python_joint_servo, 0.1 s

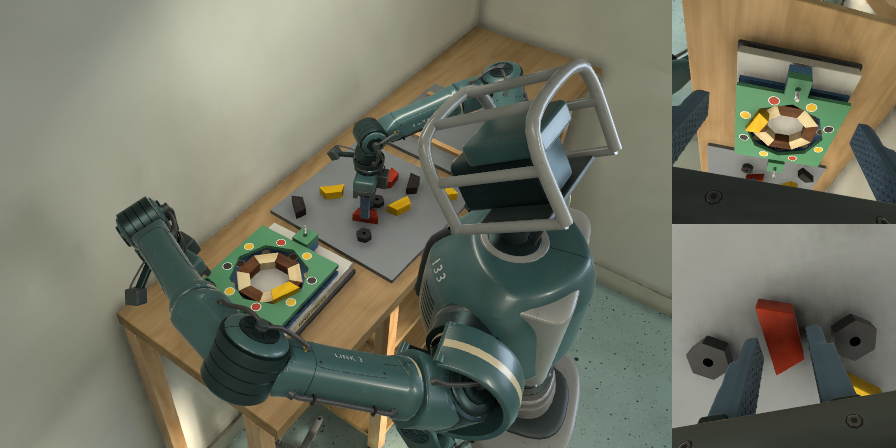R joints 105 75 -119 115 -93 75 31, 381 -352 49, 0 0 -100, 16 -99 0, 35. L joints 128 32 -126 80 -41 78 109, 510 157 255, -7 -28 -96, 97 -26 0, 110. Torso joints 405. Base. Camera 6 758 1139, 27 -66 -70, -93 -38 0
right.servo_j([1.831, 1.306, -2.081, 2.016, -1.618, 1.310, 0.537])
right.gripper.move(0.035)
left.servo_j([2.226, 0.550, -2.198, 1.389, -0.710, 1.362, 1.895])
left.gripper.move(0.110)
torso.move(0.405)
base.move(0.000, 0.000, 0.000)

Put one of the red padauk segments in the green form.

right.servo_j([1.801, 1.297, -2.090, 2.009, -1.640, 1.276, 0.543])
